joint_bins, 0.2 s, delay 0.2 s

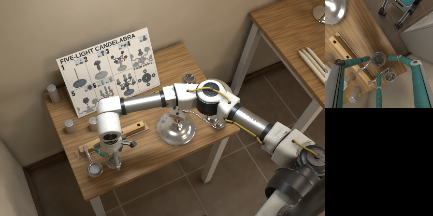R joints 86 4 -92 58 -97 85 140, 611 106 123, 5 -2 -100, -9 100 -3, 64, tips 0 -38 199, 33 20 199, -33 19 200. Torso joints 360. Base. Camera 100 443 1552, 32 -39 -86, -73 -69 4

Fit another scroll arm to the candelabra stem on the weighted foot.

123 126 126 124 125 123 126 93 128 128 128 128 128 128 128 128 128 128 128 128 128
